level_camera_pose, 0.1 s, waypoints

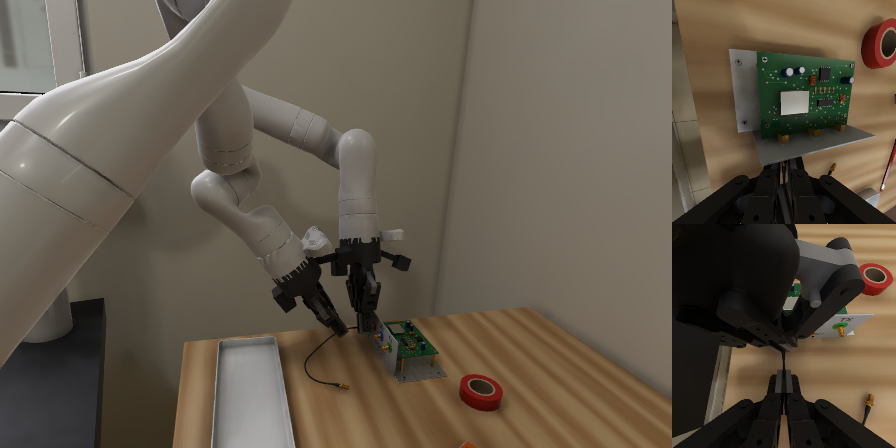R 19 372 658, 57 81 14, 25 0 -97, 1. L 69 373 677, 10 93 -35, 25 -36 -90, 7. Camera 425, 1 28 96, 100 -5 0
R505593415557581514525500403001 L517593419510593465525464410007

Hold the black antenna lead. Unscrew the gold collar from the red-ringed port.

R505593415557581514524500403000 L517593420513587453524451416000
